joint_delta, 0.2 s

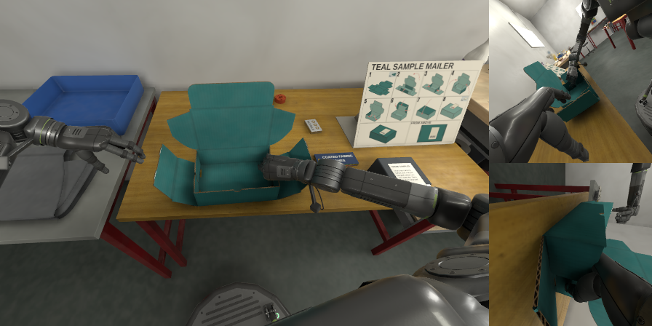R joints 22 65 -47 117 30 -19 -37, 473 -238 35, 80 -12 -58, 14 99 0, 0, tips 12 40 124, 24 52 126, 7 51 124, -10 43 56, -22 42 51. L joints 62 36 -42 65 114 -94 -79, 511 182 145, -7 -37 -93, 19 91 -37, 96, tips 15 13 123, 24 -106 124, 6 -106 126, -10 -40 66, -22 -39 60. Torso joints 269. Base. Head -17 48. Camera 95 -24 573, 59 -20 -78, -30 -95 2

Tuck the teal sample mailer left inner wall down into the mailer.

R496496494491497506496500t508536480i494479489m497485491r500500500l501500500 L494497499499497504495500t500496501i500503501m500501500r500500500l500500500 B500500500 E501500
